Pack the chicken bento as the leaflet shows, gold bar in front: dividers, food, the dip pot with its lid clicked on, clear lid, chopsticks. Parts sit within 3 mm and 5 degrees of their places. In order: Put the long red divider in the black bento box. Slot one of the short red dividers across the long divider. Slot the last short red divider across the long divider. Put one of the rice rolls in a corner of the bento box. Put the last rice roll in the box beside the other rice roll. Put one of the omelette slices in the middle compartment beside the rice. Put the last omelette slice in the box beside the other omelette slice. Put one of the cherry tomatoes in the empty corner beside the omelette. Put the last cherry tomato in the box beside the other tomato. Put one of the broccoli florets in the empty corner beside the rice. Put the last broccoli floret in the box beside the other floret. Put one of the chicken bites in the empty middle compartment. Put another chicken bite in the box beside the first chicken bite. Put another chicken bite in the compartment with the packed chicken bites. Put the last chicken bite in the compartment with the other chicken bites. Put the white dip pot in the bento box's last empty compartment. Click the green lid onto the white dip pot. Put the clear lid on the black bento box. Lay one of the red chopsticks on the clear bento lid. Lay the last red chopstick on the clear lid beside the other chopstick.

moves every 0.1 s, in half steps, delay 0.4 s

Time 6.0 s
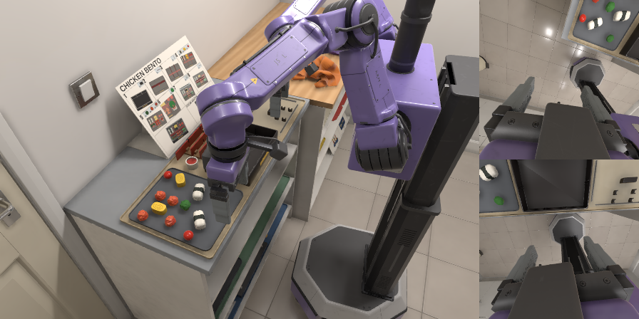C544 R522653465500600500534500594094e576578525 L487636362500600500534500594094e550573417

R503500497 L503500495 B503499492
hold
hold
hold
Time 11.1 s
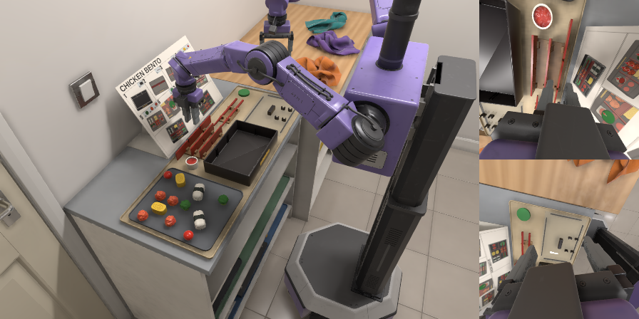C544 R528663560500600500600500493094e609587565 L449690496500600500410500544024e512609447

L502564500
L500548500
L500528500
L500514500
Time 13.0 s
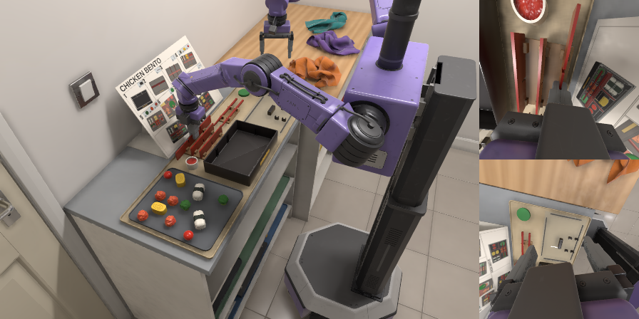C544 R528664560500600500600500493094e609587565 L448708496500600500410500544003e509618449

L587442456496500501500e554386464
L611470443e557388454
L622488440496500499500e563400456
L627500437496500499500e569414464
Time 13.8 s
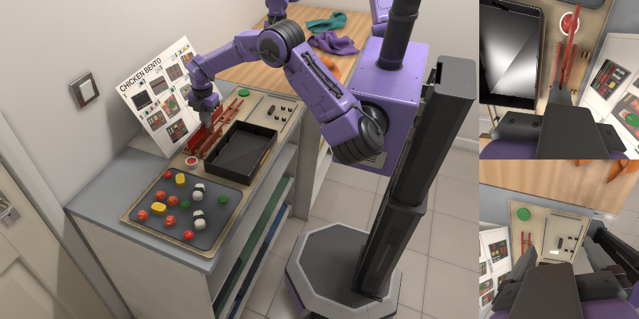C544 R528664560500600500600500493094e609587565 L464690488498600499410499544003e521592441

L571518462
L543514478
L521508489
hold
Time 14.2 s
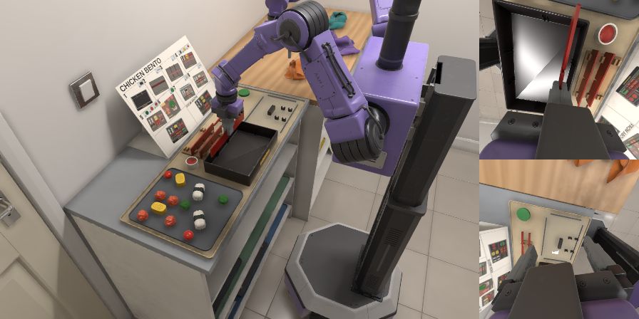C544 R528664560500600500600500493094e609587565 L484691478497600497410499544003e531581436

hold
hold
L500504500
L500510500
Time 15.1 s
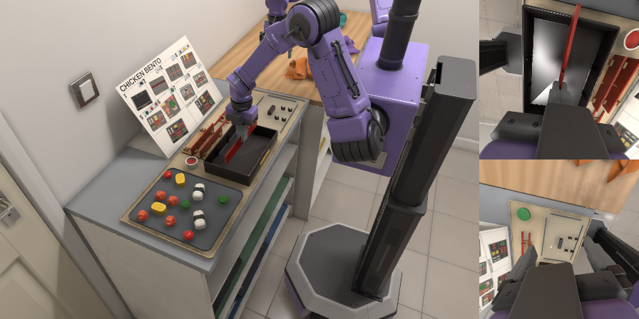C544 R528663560500600500600500493094e609587565 L493694473498600496410500544003e535578434

L503508505505500497500
L502512500507500498500
L500516498507500496500
L500516498507500498500
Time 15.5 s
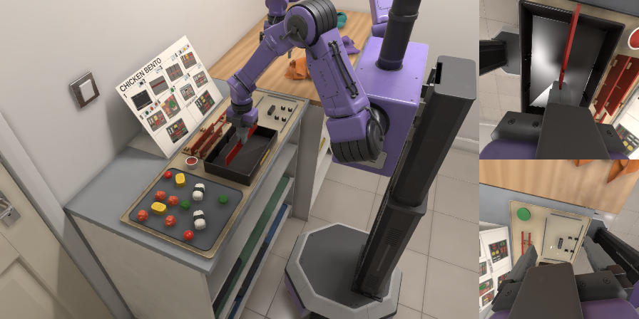C544 R527664560500600500600500493094e609587565 L493697474498600496410500544003e534580436

L499512498
L496508499
L492506500
L489506503
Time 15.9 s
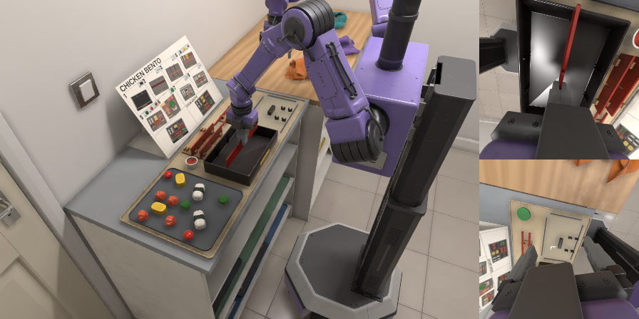C544 R527663560500600500600500493094e609587565 L494698474499600498410500544003e532580435

L486508505
L491508502
L496508501
L500516500
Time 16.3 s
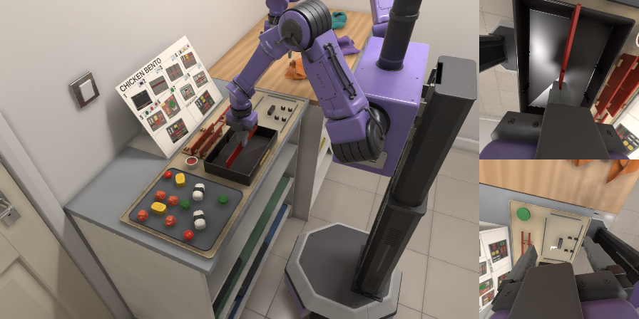C544 R528663560499600500600501493094e609587565 L493699474500600501410500544003e530581434

L502524499
L503532497
L503536497
L502532499
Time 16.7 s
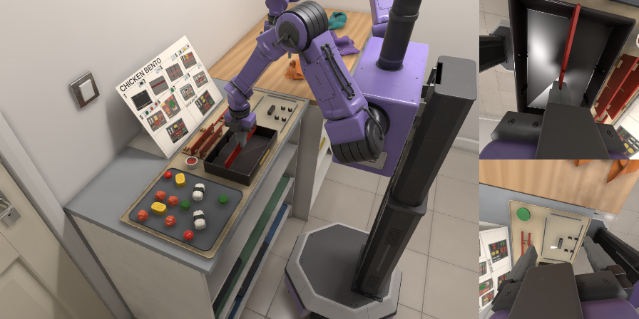C544 R528663560499600500600500493094e609587565 L492701474501600500410500544003e529582435

L502524499
L502514499
hold
hold
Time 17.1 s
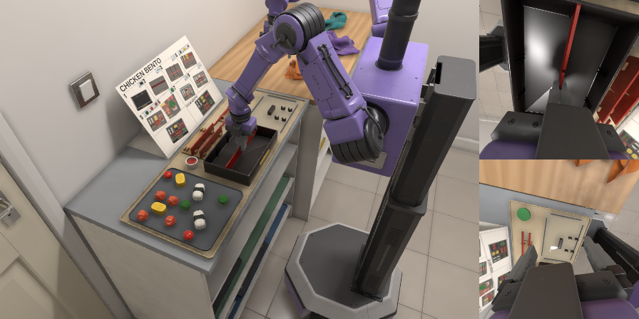C544 R527664560500600500600500493094e609587565 L493705474500600500410500544003e528584437

hold
L502502499500500500521
hold
hold
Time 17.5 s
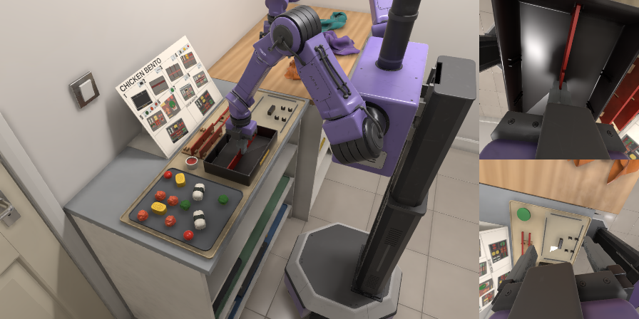C544 R527664560500600500600500493094e609587565 L493708474500600500410499544003e527585438

hold
L500484500
L500460500
L495428505
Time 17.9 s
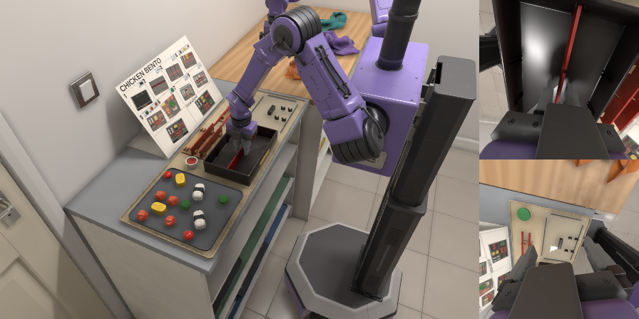C544 R528664560500600500600500493094e609587565 L493709474500600500410499544024e527585438

L484400513
L462402530e512478470
L431428553
L404464571
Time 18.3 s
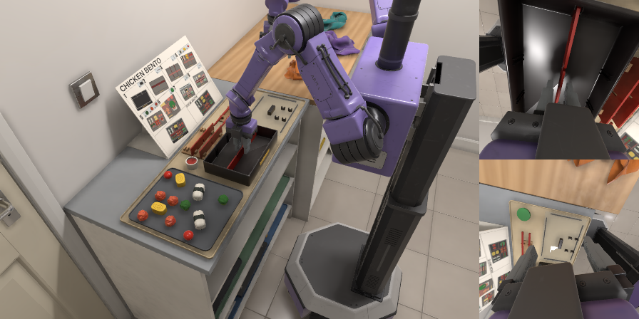C544 R527664560500600500600500493094e609587565 L493705474500600500410499544024e528584437

L389492579
L399508576
L416514563
L442512543
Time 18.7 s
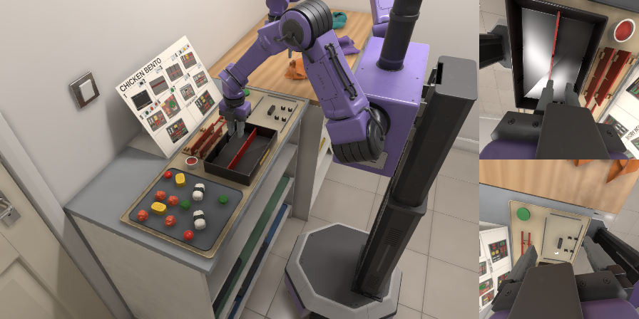C544 R528663560499600500600501493094e609587565 L486691479499600501410499544024e531580433

L469508525
hold
hold
L498500501500500500500
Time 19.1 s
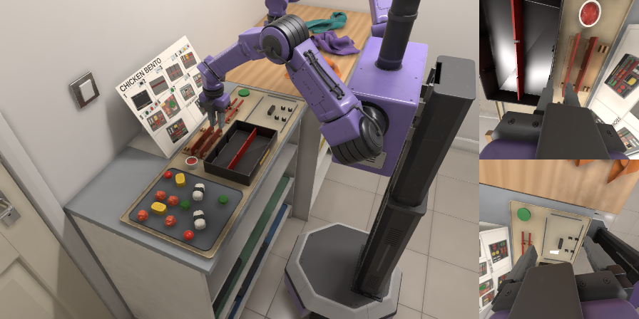C544 R527664560500600500600500493094e609587565 L470692491500600500410500544024e521591440

hold
hold
hold
L499514498
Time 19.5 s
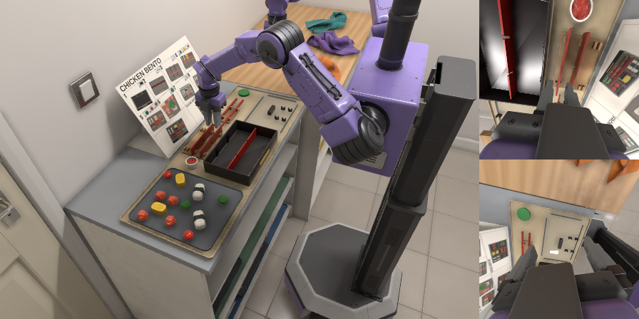C544 R528663560500600500600500493094e609587565 L468692493500600500410500544024e519595442

L497530497
L497548497
L496556499
L498560500
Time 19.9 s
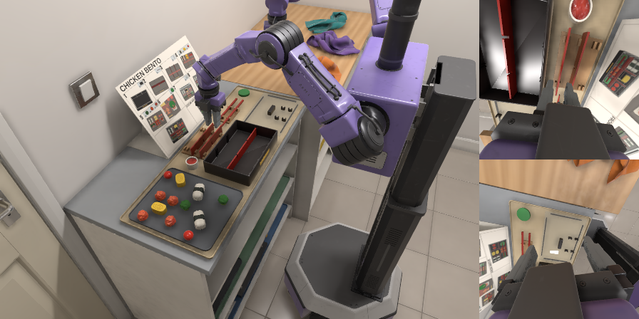C544 R528664560500600500600500493094e609587565 L467692493500600500410500544024e519595442

L500558500
L502548500
L500534500
L500520500
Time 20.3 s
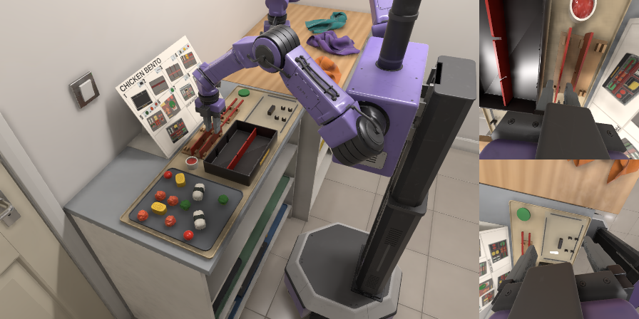C544 R528664560500600500600500493094e609587565 L467700493500600500410500544024e517598443

hold
hold
hold
hold
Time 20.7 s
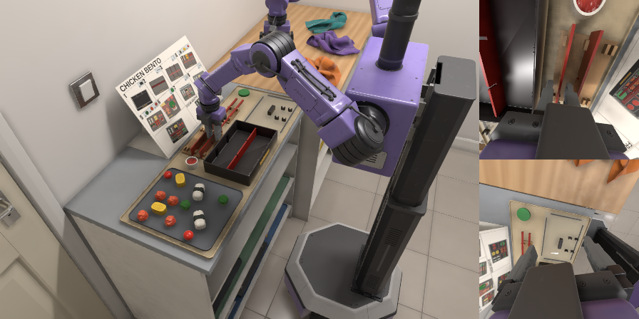C544 R528664560500600500600500493094e609587565 L467707493500600500410500544024e515602445

L500500500500500500476
hold
hold
hold
hold
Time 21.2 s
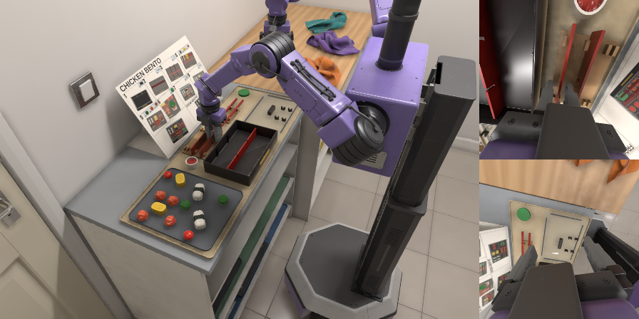C544 R528664560500600500600500493094e609587565 L467708493500600500410500544024e515603446

hold
L500486500
L500462500
L500438498500504500500
L502424499500514500500e511460474
L506426493498524500500
L511438488498536501500
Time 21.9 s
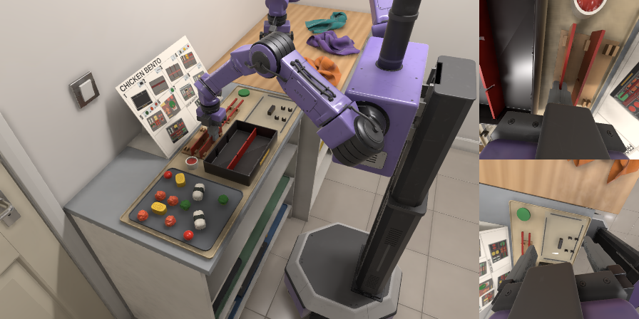C544 R528664560500600500600500493094e609587565 L467708493500600500410500544003e515603446

L515454481498542501500
L521468474498546501500
L524478469498548501500
L529484466498548501500
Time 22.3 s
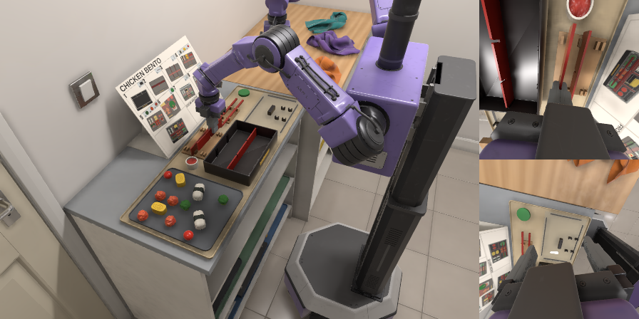C544 R528663560500600500600500493094e609587565 L467697493500600500413500549003e517597442

L530490464498548501500
L530496462498548501500
L532498463498548500500
L532500463498548501500
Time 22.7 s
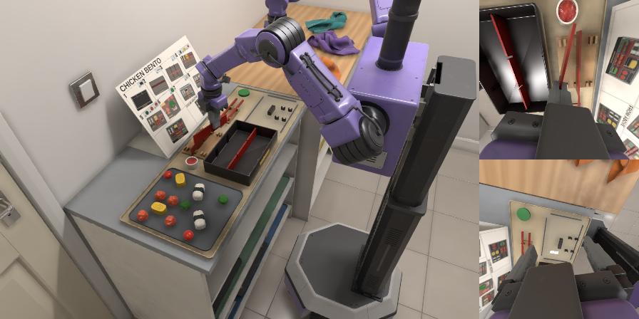C544 R528664560500600500600500493094e609587565 L470691489498600499428499569003e519591437

L530500464500548502500e501480457
L530502464500548502500
L530502464500548502500
L530504462498548501500
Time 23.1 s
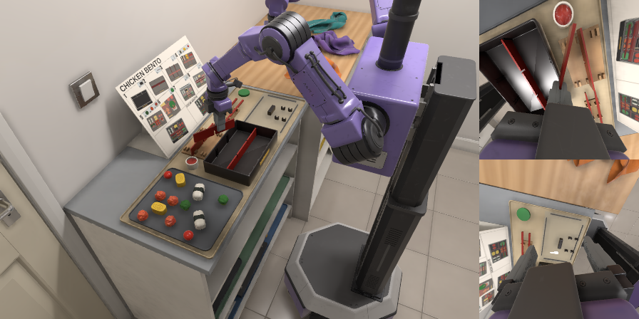C544 R528664560500600500600500493094e609587565 L475690483497600499449500586003e520586432

L532504463498548501500
L532504465500548502500
L532504465500548502500
L532506465500548502500
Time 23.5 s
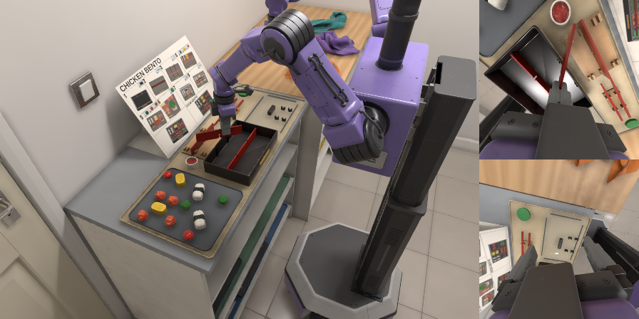C544 R528664560500600500600500493094e609587565 L480690477496600500474499597003e521583425

L530508464500548502500
L530510464500548502500e495496455
L529512466500548502500
L529514466500546502500
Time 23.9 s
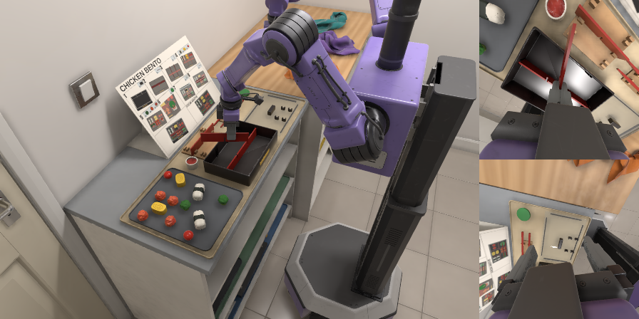C544 R528664560500600500600500493094e609587565 L485691472494600500501500600003e522580418

L523512473500538502500
L515508483
hold
L502502499500504500500
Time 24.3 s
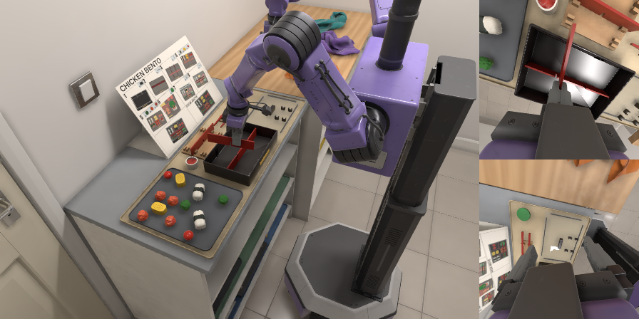C544 R528663560500600500600500493094e609587565 L489692466493600502528500596003e521579411

hold
hold
L500506498
L502512499
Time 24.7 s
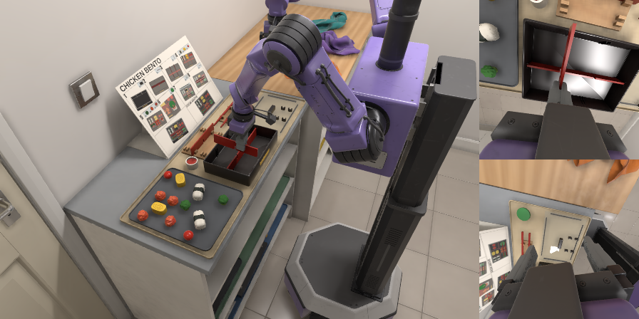C544 R528663560500600500600500493094e609587565 L492694462493600503543500590003e521579408

L502518499500500498500
L502518499
L505514497
L509510496
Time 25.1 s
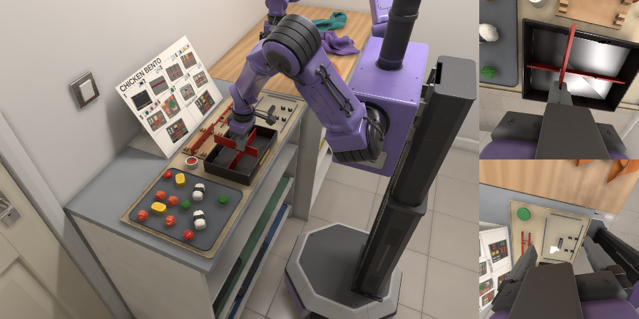C544 R528663560500600500600500493094e609587565 L493694462493600503544500590003e521579408

L509506496499500498500
L505506497497500495500
L503512497494500490500
L502516499495500488500
